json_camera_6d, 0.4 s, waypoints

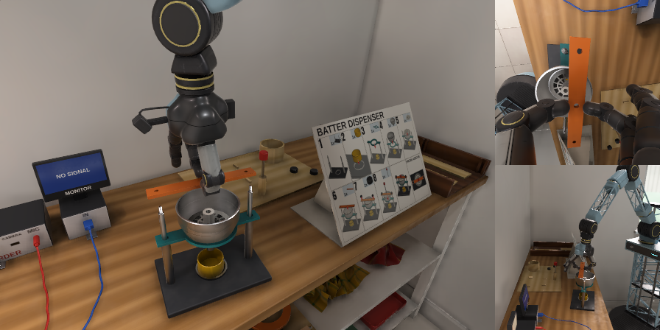R -85 29 567, -1 84 55, -41 -50 76, 20, tips 0 -25 158, 30 94 176, 0 19 161, -30 105 172. Camera 520, 2 -88 -47
{"arm": {"position": [-0.085, 0.029, 0.567], "rotation": [-0.910, 0.216, -0.353, -0.414, -0.504, 0.758], "gripper": 0.020, "thumb": [0.000, -0.025, 0.158], "index": [0.030, 0.094, 0.176], "middle": [0.000, 0.019, 0.161], "ring": [-0.030, 0.105, 0.172]}}

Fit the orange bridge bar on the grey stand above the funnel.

{"arm": {"position": [-0.084, 0.031, 0.566], "rotation": [-0.909, 0.214, -0.357, -0.416, -0.508, 0.754], "gripper": 0.006, "thumb": [0.000, -0.013, 0.153], "index": [0.030, 0.095, 0.176], "middle": [0.000, 0.000, 0.150], "ring": [-0.030, 0.109, 0.170]}}
